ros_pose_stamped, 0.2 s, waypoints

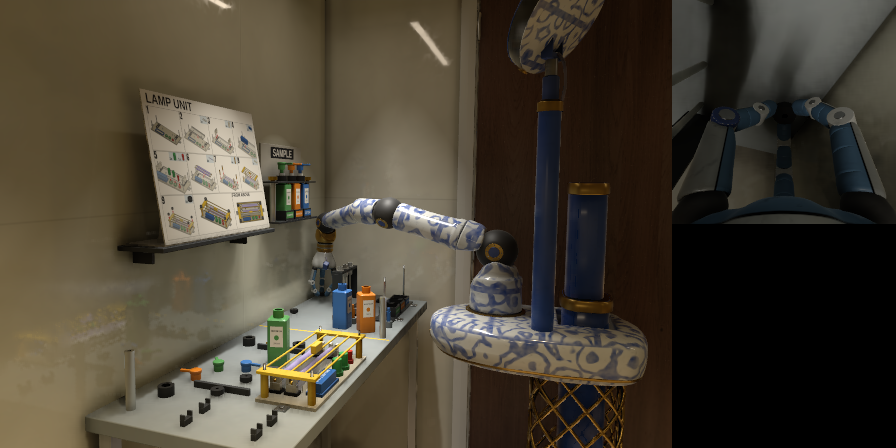R 671 -224 26, 6 -1 -100, 100 -7 7, 20, tips 0 -17 146, 16 9 146, -15 9 146. Base. Camera -34 1514 430, 35 -93 -8, -94 -35 0
pose: {position: {x: 0.6707, y: -0.2245, z: 0.0263}, orientation: {x: 0.731, y: 0.681, z: 0.021, w: 0.026}}
gripper: {position: 0.0201}
thumb: {thumb_x: 0.0000, thumb_y: -0.0175, thumb_z: 0.1458}
index: {index_x: 0.0162, index_y: 0.0095, index_z: 0.1460}
middle: {middle_x: -0.0153, middle_y: 0.0091, middle_z: 0.1460}
base: {forward: 0.0000, left: 0.0000, turn_left: 0.000}

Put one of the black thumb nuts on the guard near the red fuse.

pose: {position: {x: 0.6698, y: -0.2242, z: 0.0294}, orientation: {x: 0.731, y: 0.681, z: 0.020, w: 0.025}}
gripper: {position: 0.0051}
thumb: {thumb_x: 0.0000, thumb_y: -0.0047, thumb_z: 0.1394}
index: {index_x: -0.0009, index_y: -0.0001, index_z: 0.1365}
middle: {middle_x: 0.0012, middle_y: -0.0009, middle_z: 0.1362}
